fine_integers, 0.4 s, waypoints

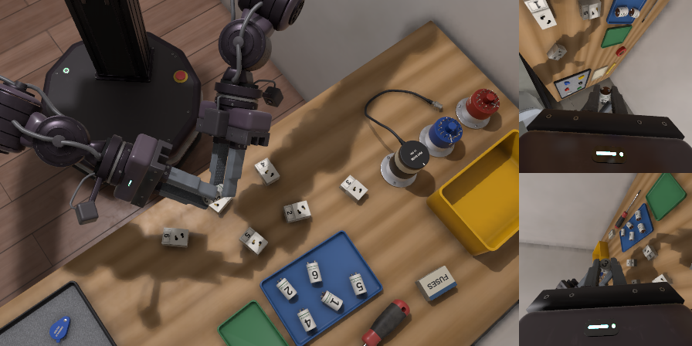R 558 320 202, 24 92 -31, 23 -36 -90, 20. L 539 346 192, 86 -12 -50, 44 67 59, 20. Camera 762 350 883, -34 7 -94, -1 100 8
55823,31991,20163,-19022,-545,-3929,1965,53898,34592,19167,9131,19039,3699,1965

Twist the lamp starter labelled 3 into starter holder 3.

55687,31861,20352,-19019,-539,-3931,0,53871,34572,19161,9138,19037,3698,0
